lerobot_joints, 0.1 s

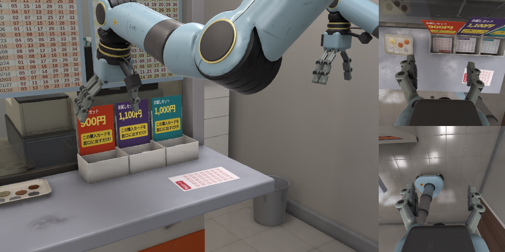R joints 29 0 86 0 -115 0, 515 -241 180, 0 0 -100, 0 -100 0, 104. L joints 25 27 79 26 -84 -5, 573 441 164, 37 2 -93, 1 -100 -1, 104. Torso joints 703. Camera -236 730 370, 82 -51 -27, -53 -85 -1
{"right_j1.pos": 29.5, "right_j2.pos": 0.1, "right_j3.pos": 85.7, "right_j4.pos": 0.1, "right_j5.pos": -115.2, "right_j6.pos": 0.0, "right_grip.pos": 100, "left_j1.pos": 25.4, "left_j2.pos": 26.7, "left_j3.pos": 78.6, "left_j4.pos": 25.9, "left_j5.pos": -83.6, "left_j6.pos": -4.9, "left_grip.pos": 100, "t1.pos": 702.8}

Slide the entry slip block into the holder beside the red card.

{"right_j1.pos": 29.5, "right_j2.pos": 0.1, "right_j3.pos": 85.7, "right_j4.pos": 0.0, "right_j5.pos": -115.1, "right_j6.pos": 0.0, "right_grip.pos": 100, "left_j1.pos": 24.3, "left_j2.pos": 27.7, "left_j3.pos": 80.9, "left_j4.pos": 27.1, "left_j5.pos": -84.3, "left_j6.pos": -4.0, "left_grip.pos": 100, "t1.pos": 702.8}
